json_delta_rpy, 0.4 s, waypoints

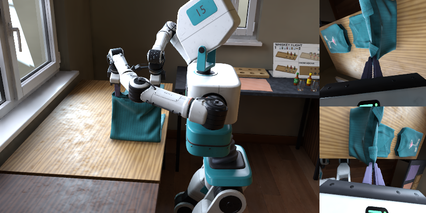R 289 -236 1031, -2 -45 -90, -2 -90 45, 6. L 497 -241 1029, 9 -43 -90, 2 90 -43, 5. Base. Camera 183 1360 1651, 5 -92 -39, -100 -7 2

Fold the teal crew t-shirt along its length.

{"right": {"position": {"x": -0.1, "y": 0.0, "z": 0.1}, "rotation": {"roll": 0.3, "pitch": 0.0, "yaw": 0.0}}, "left": {"position": {"x": 0.0, "y": 0.0, "z": 0.1}, "rotation": {"roll": -0.1, "pitch": 0.0, "yaw": 0.0}, "grip": 0.00}, "base": {"forward": 0.0, "left": -0.1, "turn_left": 0.0}}
